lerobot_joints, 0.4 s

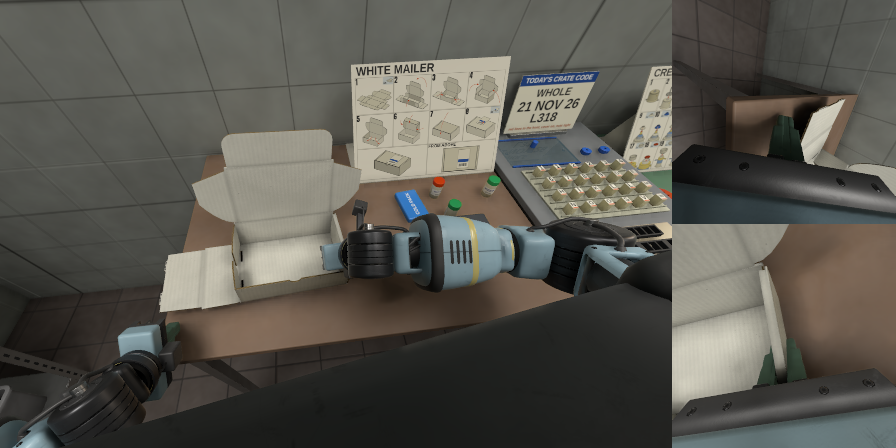R joints 70 36 -81 116 23 -80 -96, 477 -116 829, 56 6 -83, -3 -99 -10, 9. L joints 33 56 -57 134 -4 -70 -25, 400 239 821, 72 -2 -69, 69 -14 71, 0. Torso joints 458. Base. Head -15 52. Camera 154 -19 1367, 60 -16 -79, -26 -97 0
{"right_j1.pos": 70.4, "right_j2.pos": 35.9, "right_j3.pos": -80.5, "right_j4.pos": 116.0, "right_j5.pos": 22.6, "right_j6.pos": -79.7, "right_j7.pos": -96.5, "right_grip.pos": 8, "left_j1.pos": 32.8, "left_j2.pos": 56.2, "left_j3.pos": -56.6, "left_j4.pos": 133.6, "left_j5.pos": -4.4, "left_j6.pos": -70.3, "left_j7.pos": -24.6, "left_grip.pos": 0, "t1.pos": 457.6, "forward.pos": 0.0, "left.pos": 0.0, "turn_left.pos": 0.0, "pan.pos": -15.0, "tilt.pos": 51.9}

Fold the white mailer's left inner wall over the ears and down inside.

{"right_j1.pos": 71.0, "right_j2.pos": 34.3, "right_j3.pos": -81.7, "right_j4.pos": 115.1, "right_j5.pos": 22.2, "right_j6.pos": -82.7, "right_j7.pos": -97.1, "right_grip.pos": 0, "left_j1.pos": 32.5, "left_j2.pos": 51.4, "left_j3.pos": -56.1, "left_j4.pos": 130.7, "left_j5.pos": -16.6, "left_j6.pos": -67.7, "left_j7.pos": -23.0, "left_grip.pos": 32, "t1.pos": 457.4, "forward.pos": 0.0, "left.pos": 0.0, "turn_left.pos": 0.0, "pan.pos": -15.0, "tilt.pos": 51.9}
